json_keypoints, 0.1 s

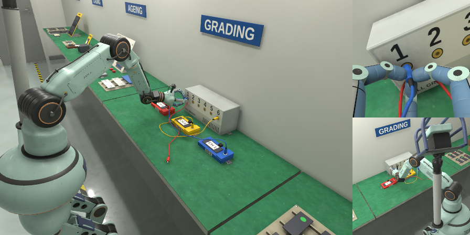R 702 133 93, 95 -19 -26, -32 -61 -72, 8, tips 0 -16 132, 9 5 132, -8 5 132. Base. Camera -28 -858 686, 48 72 -50, 84 -55 2
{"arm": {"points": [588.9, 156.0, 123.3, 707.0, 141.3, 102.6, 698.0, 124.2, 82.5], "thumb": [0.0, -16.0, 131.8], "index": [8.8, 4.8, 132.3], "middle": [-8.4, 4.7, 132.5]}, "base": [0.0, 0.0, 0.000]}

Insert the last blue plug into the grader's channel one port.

{"arm": {"points": [588.6, 156.0, 123.0, 705.2, 138.5, 98.7, 698.7, 126.2, 84.3], "thumb": [0.0, -16.1, 130.8], "index": [9.8, 5.8, 129.4], "middle": [-9.3, 5.7, 129.5]}, "base": [-0.2, 0.0, 0.000]}
